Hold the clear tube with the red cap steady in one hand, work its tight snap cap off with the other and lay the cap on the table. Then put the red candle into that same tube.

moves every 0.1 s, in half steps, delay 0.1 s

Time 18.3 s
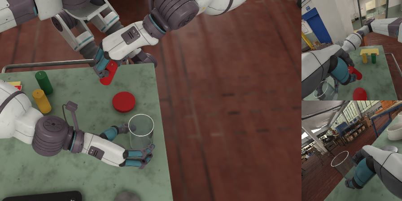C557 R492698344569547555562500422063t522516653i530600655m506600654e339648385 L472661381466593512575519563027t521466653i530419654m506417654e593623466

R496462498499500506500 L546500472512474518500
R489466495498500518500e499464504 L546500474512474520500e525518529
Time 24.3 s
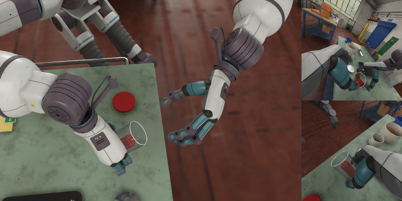C557 R477689335507590544547536419063t522517653i529600655m506600655e352637371 L513660339415550484481500598085t521495653i530389655m506389655e602626478

R515506512506502465500 L510480501e503498506
R515504510506502465500 Le502502502
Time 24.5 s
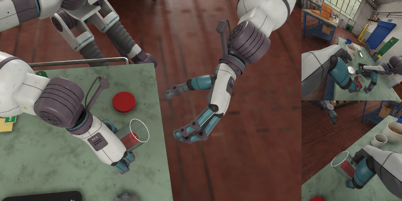C557 R479689336518587546551531420063t522517653i529600655m506600655e348635375 L515656340415550484481500598098t521501653i530383655m506383655e603624480

R517506512506500465500
R516508514507500463500
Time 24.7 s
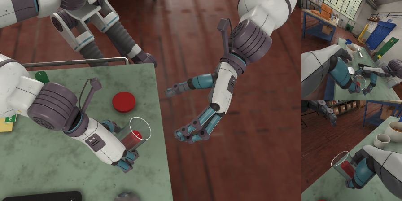C557 R481690338529583548555526421063t522517653i529600655m506600655e345633379 L515656340415550484481500598100t521503653i530382655m506382655e603624480

R517508512507500463500
R515508512508502465500
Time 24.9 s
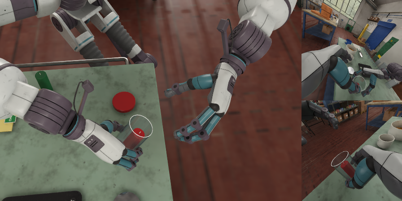C557 R484690339540577550558521421063t522517653i529600655m506600655e343633382 L515656339415550484481500598100t521503653i530382655m506382655e603625480

R517508512508502465500
R517510512506502465500
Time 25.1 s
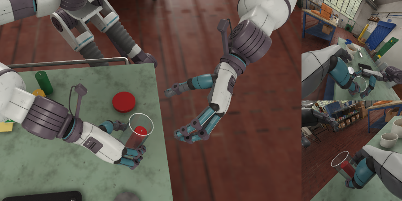C557 R486691341550570552560516422063t522517653i529600655m506600655e341634384 L515656339415550484481500598100t521503653i530382655m506382655e603625480

R517510512506500465500
R517512512506500467500
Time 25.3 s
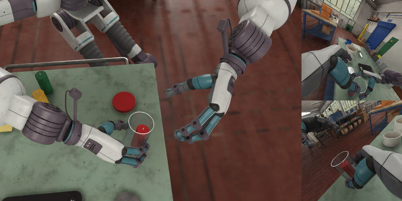C557 R488691342556563553561511422063t522517653i529600655m506600655e340636385 L515656339415550484481500598100t521503653i530382655m506382655e603625480

R515518508505502472500
R511526507505502478500
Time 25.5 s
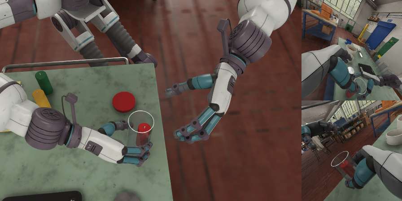C557 R490693343565553554562503422063t522517653i529600655m506600655e339641386 L515656339415550484481500598100t521503653i530382655m506382655e603625480

R507530505
R502526502
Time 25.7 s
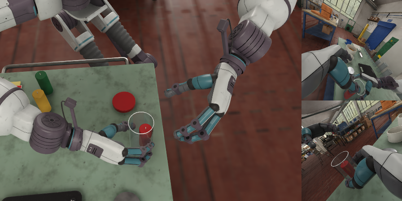C557 R492696344569547555562500422063t522517653i529600655m506600655e338646386 L515656339415550484481500598100t521503653i530382655m506382655e603625480

R500516500
hold
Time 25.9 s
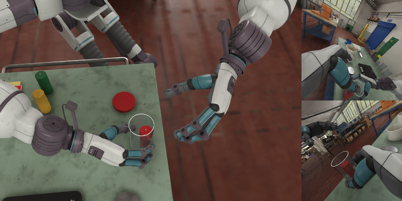C557 R492698344569547555562500422063t522517653i529600655m506600655e339648385 L515656339415550484481500598100t521503653i530382655m506382655e603625480

hold
hold
Rt501517498i500490499m500493499
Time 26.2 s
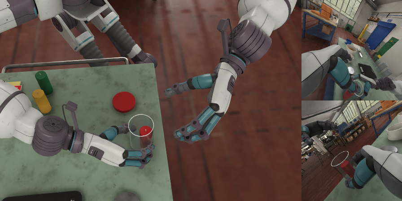C557 R492698344569547555562500422063t522517653i529600655m506600655e339648385 L515656339415550484481500598100t521503653i530382655m506382655e603625480

Rt500506500i500497500m500498500
Rt500499500i500501500m500501500
hold
Ri500501500m500501500
Rt500499500m500501500
Rt500497500i500503500m500503500
Rt500493500i500507500m500507500
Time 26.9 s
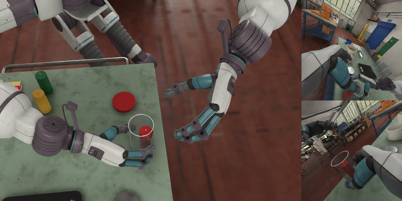C557 R492698344569547555562500422068t522514653i530602655m506603655e339648385 L515656339415550484481500598100t521503653i530382655m506382655e603625480

Rt499491500i500509500m500509500
Rt499490500i500510500m500510500
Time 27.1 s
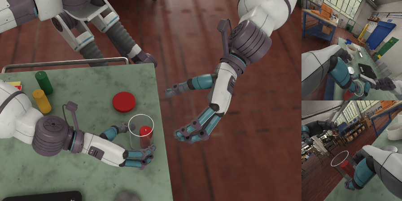C557 R492698344569547555562500422077t522510653i530607655m506607655e339648385 L515656339415550484481500598100t521503653i530382655m506382655e603625480

Rm500506500
hold
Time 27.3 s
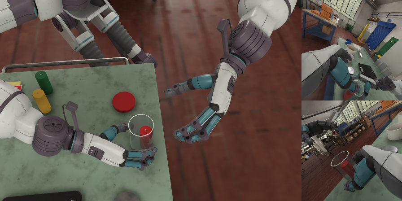C557 R492698344569547555562500422089t521504653i530613655m506613655e339648385 L515656339415550484481500598100t521503653i530382655m506382655e603625480

R498498500
R489490491
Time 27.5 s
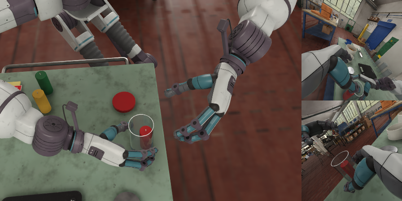C557 R492698344569547555562500422092t521502653i530614655m506615655e339648385 L515656339415550484481500598100t521503653i530382655m506382655e603625480

R476480481
R463468471
